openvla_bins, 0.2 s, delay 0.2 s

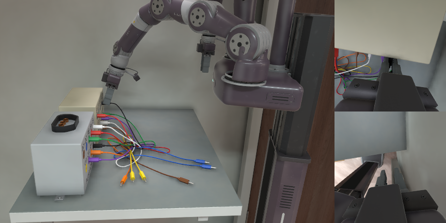R 173 -197 1402, -8 94 33, -12 -34 93, 25. L -250 -44 1255, -34 89 30, -10 -35 93, 12. Base. Camera 524, 4 -94 -34

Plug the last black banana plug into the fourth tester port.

127 128 128 128 128 128 67 141 131 129 127 131 121 59 128 128 128
